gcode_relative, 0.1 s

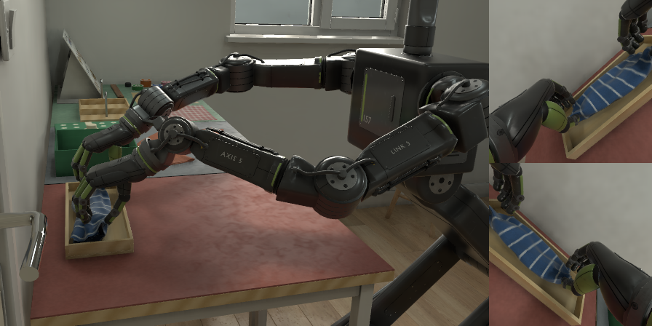R 725 -134 52, 25 4 -97, 95 17 25, 24, tips 15 27 124, 21 66 125, 4 66 125, -13 66 122, -28 69 109. L 727 64 56, 25 -6 -97, -95 20 -26, 23, tips 15 -28 124, 21 -66 125, 4 -66 125, -12 -67 122, -28 -68 109. Base. Camera 767 1031 476, -30 -90 -31, -95 31 4

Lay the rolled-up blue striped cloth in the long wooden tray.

T1 G91 G1 X-3.8 Y-0.4 Z10.5 A0.0 B0.0 C0.0 S23.5
T2 G91 G1 X-3.5 Y1.0 Z10.7 A0.0 B0.0 C0.0 S23.2
